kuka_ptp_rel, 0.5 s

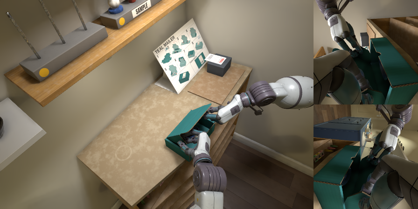R joints 58 51 -42 126 53 -34 -58, 694 -79 986, 86 18 -47, -14 98 11, 0, tips 21 37 152, 30 55 152, 6 58 153. L joints 48 42 -32 131 29 -48 -43, 684 87 982, 88 3 -48, -10 99 -12, 0, tips 21 -35 152, 29 -54 152, 6 -57 152. Torso joints 448. Base. Camera 381 412 1722, 54 -39 -74, -70 -70 -14

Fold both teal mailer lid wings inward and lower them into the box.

R: PTP_REL {A1 -3.74, A2 -2.15, A3 -1.67, A4 -5.13, A5 -6.91, A6 13.70, A7 -7.36}
R: GRIP(0.1)
L: PTP_REL {A1 -5.10, A2 -1.97, A3 -0.17, A4 -5.18, A5 -11.01, A6 14.35, A7 -5.13}
L: GRIP(0.4)
